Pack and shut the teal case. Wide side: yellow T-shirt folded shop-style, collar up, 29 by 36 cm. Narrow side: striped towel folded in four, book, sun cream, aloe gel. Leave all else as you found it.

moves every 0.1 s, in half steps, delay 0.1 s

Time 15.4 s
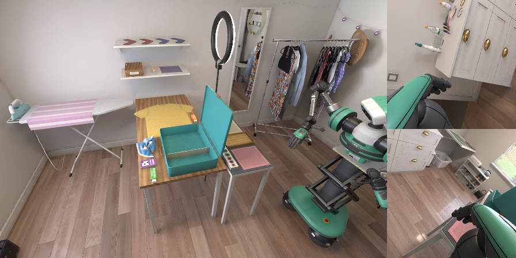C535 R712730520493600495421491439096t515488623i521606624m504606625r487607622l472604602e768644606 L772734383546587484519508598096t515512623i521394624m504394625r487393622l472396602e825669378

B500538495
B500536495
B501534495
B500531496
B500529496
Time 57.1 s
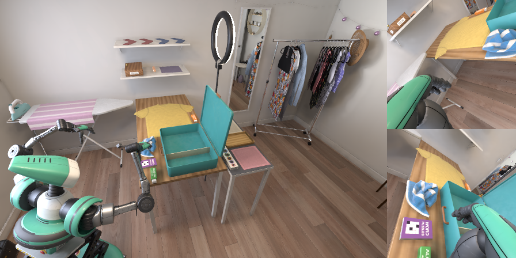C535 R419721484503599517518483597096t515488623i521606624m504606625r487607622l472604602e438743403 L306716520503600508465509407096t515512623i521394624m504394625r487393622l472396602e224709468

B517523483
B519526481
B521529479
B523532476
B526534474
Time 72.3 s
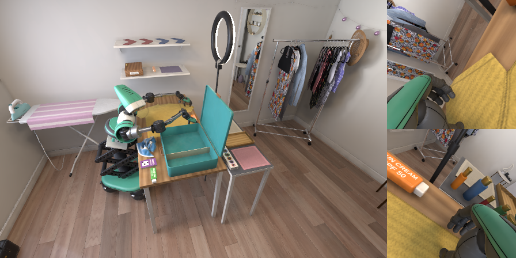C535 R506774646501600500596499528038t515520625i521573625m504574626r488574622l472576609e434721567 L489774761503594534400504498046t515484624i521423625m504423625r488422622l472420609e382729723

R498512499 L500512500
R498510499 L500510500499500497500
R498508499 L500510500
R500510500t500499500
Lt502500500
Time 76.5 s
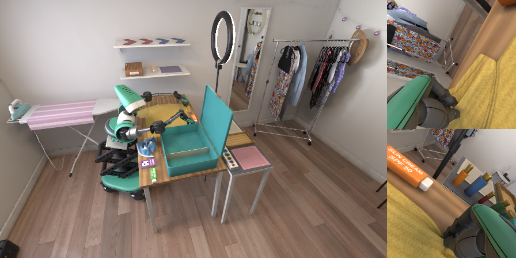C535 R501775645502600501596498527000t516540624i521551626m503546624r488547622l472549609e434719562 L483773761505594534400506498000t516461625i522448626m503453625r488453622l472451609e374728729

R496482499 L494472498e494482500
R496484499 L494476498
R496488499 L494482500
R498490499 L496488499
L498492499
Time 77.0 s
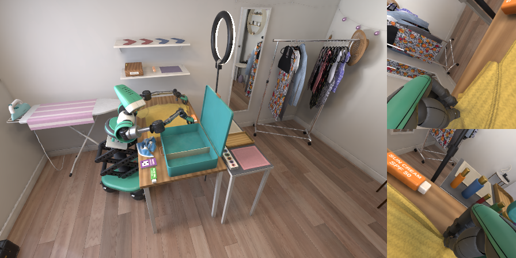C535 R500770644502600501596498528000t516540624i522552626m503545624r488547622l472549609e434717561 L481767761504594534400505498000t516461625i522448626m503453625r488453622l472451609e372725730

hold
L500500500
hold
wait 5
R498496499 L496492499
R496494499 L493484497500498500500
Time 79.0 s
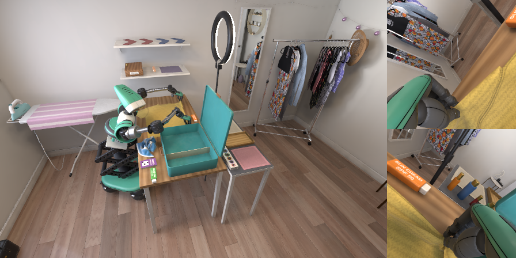C535 R493765642510599503596490528000t516540624i522552626m503545624r488547622l472549609e432713554 L466752756502595532401507485000t516461625i522448626m503453625r488453622l472451609e359721735

R477500493500500494500 L448496485496488499500
R479500492500500494500e496492483 L450500486496488499500
R477502493502500494500e492488486 L449504487498488499500
R477502493503500493500 L449512487498488499500
R479508494502500494500 L452520486496490499500
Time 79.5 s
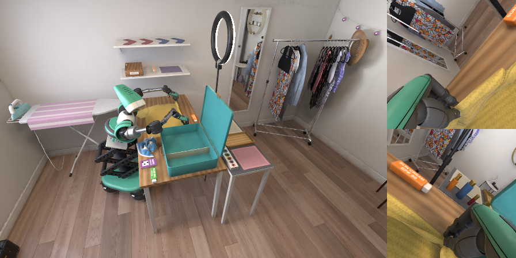C535 R487765640516599505595484527000t516541624i522552626m503545624r488547622l472549609e431711550 L452752752501595530404509474000t516461625i522448626m503453625r488453622l472451609e346723739

R481506495502500494500 L456520486496490499500
R481508495502500494500 L455526488498490499500
R481510493500500494500 L457530488498490499500
R483512494500500496500 L463532490496492499500
R484512496501500496500 L469534491498492499500
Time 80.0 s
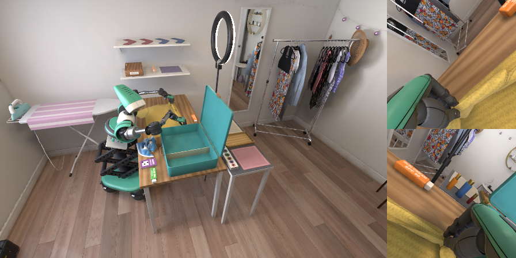C535 R482768639522597506594478527000t516541624i522552626m503545624r488547622l472549609e430711546 L440759749500596528407510465000t516461625i522448626m503453625r488453622l472451609e335729741

R486512497501500496500 L475534493498494499500
R491512497 L479530494497496501500
R493510497501500498500 L484526496497496501500
R493508497 L489524496
R494508498 L493518497500498500500
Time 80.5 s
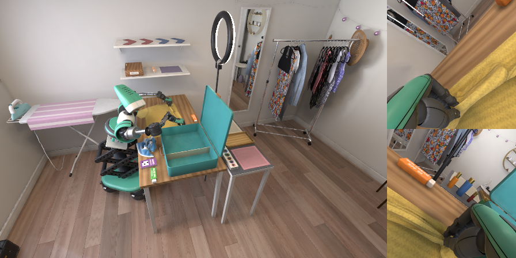C535 R479771638524597507593475527000t516541624i522552626m503545624r488547622l472549609e430712544 L434767747499597526409510460000t516461625i522448626m503453625r488453622l472451609e329733741

R496506499 L494514498
L496508499
R500500500501500498500
R500500500
hold
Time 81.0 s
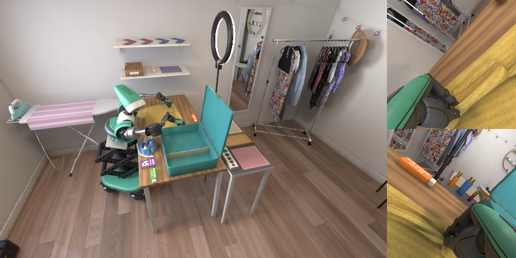C535 R478772638525597508593474527000t516541624i522552626m503545624r488547622l472549609e430713544 L433770747499597526409510460000t516461625i522448626m503453625r488453622l472451609e328733741

hold
hold
R496500499499500502500 L498500499
R493500497499500504500 L496502499
R491500497499500504500 L494504498498500499500
R489502496499500504500e496490500 L494504500
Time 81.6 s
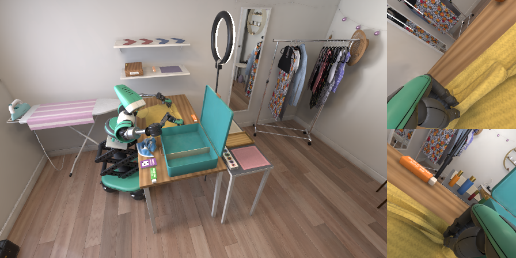C535 R477772638523597507593476527000t516541624i522552626m503545624r488547622l472549609e430713544 L433770746499597526409510460000t516461625i522448626m503453625r488453622l472451609e327734741

R487502495498500506500e496490499 L494506500498500499500
R484502496498500506500 L494506498496500499500
R487502495498500506500 L494504498
R487504495498500506500 L494504498497500501500
R491502497499500504500 L496504499
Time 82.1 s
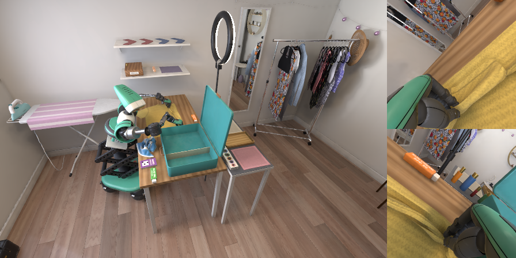C535 R474773637518598505594481527000t516541624i522552626m503545624r488547622l472549609e430712543 L431772746500597523409510459000t516461625i522448626m503453625r488453622l472451609e325734740

R494500498499500504500
R496500499 L498500499
hold
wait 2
R498498499t505538478i496474487m502492495 L496498499t505459477
R496498499t503526487i498484493m501498498r500505500l498506501 Lt503472486i498515493m501501497r499492501l498494501
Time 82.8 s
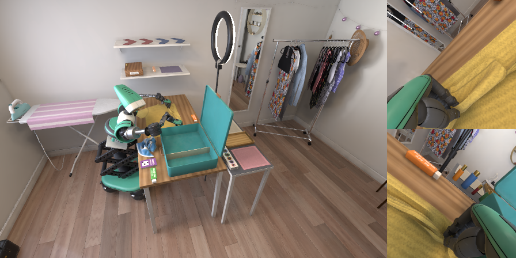C535 R472773636516599505595483527000t516541624i522552626m503545624r488547622l472549609e430712543 L431773746499597523409509459000t516461625i522448626m503453625r488453622l472451609e325735740

R494496498t500500498i499506500m500512501r499515501l498518501 L494496498t500500497i499492500m500488500r499479502l497482502
R494496498t498480501i498519500m499522501r499524501l500524500 L494496498t499521499i499480500m500472500r499470501l501472500
R494496498t498476501i498521499m501521501r500517500 L496496499t499527500i498479499m501475500r501481499
R494496498i499516499m501516500r501508499 L496496499i498481499m501483500r501492498
Rt500493500i500506499m500508500r501505499l501504499 L494496498t500508500i499492499r501496498l501496499
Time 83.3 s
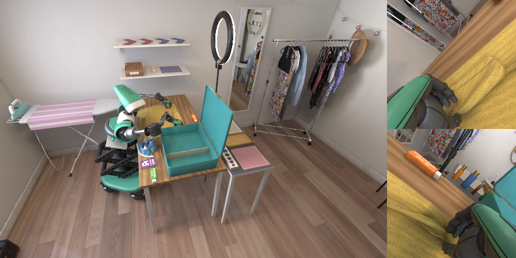C535 R471773636516599505595483527025t515527625i521568626m504566625r487569623l471572610e429711543 L430772745499597523409509459031t515476624i522431626m503429625r487426623l472425610e324735740

R496496499 L494496498498500499500
R496488499 L498488499497502501500r500498500
R498480499499500504500 L500478500496504500500
R500470500499500508500r500501500 L500468500494504500500
R501462503499500508500 L499464502493504502500
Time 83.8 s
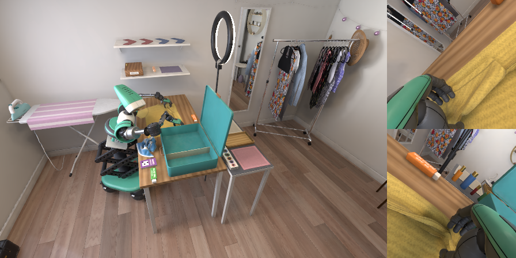C535 R470770635515599504595484527039t515520625i521574625m504573625r488574622l472576609e429711542 L429769745499598521408508461046t515484624i521423625m504423625r488422622l472421609e323735740

R499456502497498507500 L499458502492506504500
R500456500497498509500e492478505 L499456502490506503500
R500456500497500509500 L500454500491506501500
R500456500497500509500 L500456500491506501500
R503458499498500510500 L499458502491506501500
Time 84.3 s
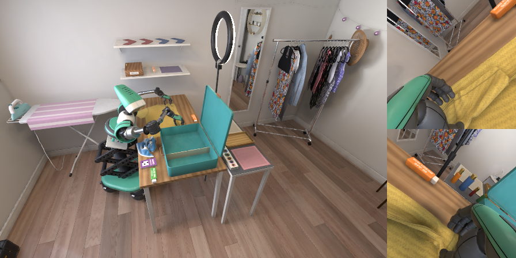C535 R470759636507600502596493528039t515520625i521574625m504573625r488574622l472576609e427706543 L429758745499599513407503465046t515484624i521423625m504423625r488422622l472421609e325733740

R503462499499500508500 L499462502493506502500
R500470500498500506500 L500470500495504502500
R499478502499500504500 L500478500496502500500
R500488500
L498496499
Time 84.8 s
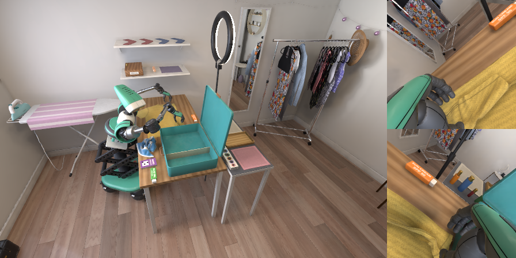C535 R471750636500600500596500528039t515520625i521574625m504573625r488574622l472576609e427704544 L429749745498600507405500469046t515484624i521423625m504423625r488422622l472421609e328731741

hold
hold
R500498500 L500498500
R498486499e506508500 L497488501e498488499
R496468499e511516500 L496468500501500498500e496474499
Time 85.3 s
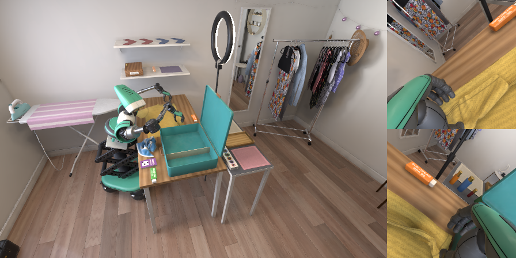C535 R471749636500600500596500528039t515520625i521574625m504573625r488574622l472576609e427704544 L429749745498600506405500469046t515484624i521423625m504423625r488422622l472421609e328731741

R496452499501500498500e510512502 L496452499e496462499
R496452499e506512507 L497452497e499460497
R498462499e502504507 L499460497e499464497
R500476500e498496506 L500474500e496472499
R500478500e496494505 L501478503e496476499
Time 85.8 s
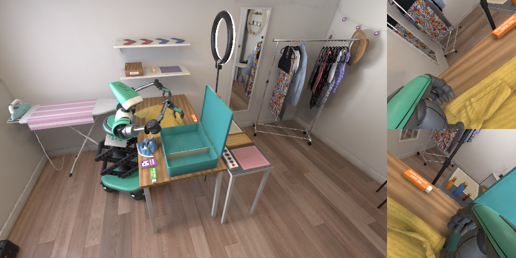C535 R470738635501600501596499528039t515520625i521574625m504573625r488574622l472576609e428707545 L428737745499600507405501469046t515484624i521423625m504423625r488422622l472421609e327722740

R500476500e494492504 L500476500e498476499
R501474498e492486505 L498474499e499476497
R501466498e492486505 L498466499e499468497
R498464499e492486510 L500464500e500462496
R500468500e492488510 L503466499e500464496
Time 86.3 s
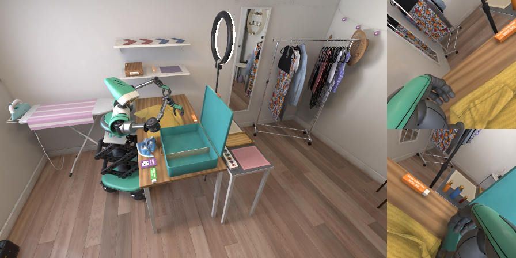C535 R470730635501600501596499528039t515520625i521574625m504573625r488574622l472576609e427703546 L428729745499600507405501469046t515484624i521423625m504423625r488422622l472421609e327714739

R502470501e491490512 L502470501e501468496
R502470501e491494514 L502468501e504470495
R502474501e488498515 L502474501e502470494
R503486499e490510515 L502486501499500502500e502480494
R502500501499500502500e497520514 L502500501e505498498
